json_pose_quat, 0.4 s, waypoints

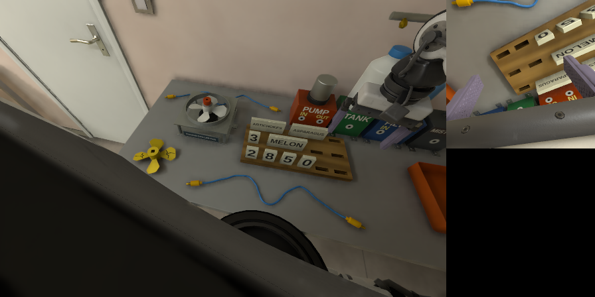R 632 -143 224, 0 0 -100, 0 100 0, 110. Base. Camera 235 32 557, 52 26 -81, 44 -90 0
{"arm": {"position": [0.632, -0.143, 0.224], "rotation": [0.000, 0.000, -1.000, 0.000], "gripper": 0.110}, "base": [0.000, 0.000, 0.000]}

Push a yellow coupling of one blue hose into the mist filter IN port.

{"arm": {"position": [0.631, -0.143, 0.224]}, "base": [-0.001, 0.023, 0.000]}
